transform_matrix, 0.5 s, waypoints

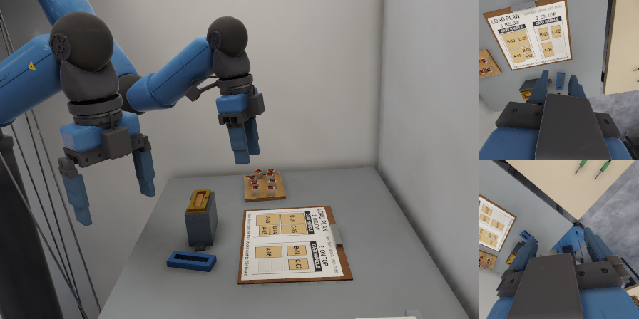R 650 2 294, 0 0 -100, 0 -100 0, 94. L 623 303 263, 10 1 -99, 36 -93 2, 41. Base. Camera 1179 -246 557, -68 64 -36, 71 70 -9
right matrix: 1.000 0.000 -0.001 0.650 0.000 -1.000 0.000 0.002 -0.001 0.000 -1.000 0.294; gripper: 0.094
left matrix: 0.929 0.355 0.101 0.623 0.356 -0.934 0.014 0.303 0.100 0.023 -0.995 0.263; gripper: 0.041
base: 0.000 0.000 0.000

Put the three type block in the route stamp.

right matrix: 1.000 0.000 0.000 0.650 0.000 -1.000 0.000 0.001 0.000 0.000 -1.000 0.294
left matrix: 0.586 0.810 0.013 0.544 0.810 -0.586 0.010 0.409 0.015 0.005 -1.000 0.202; gripper: 0.030
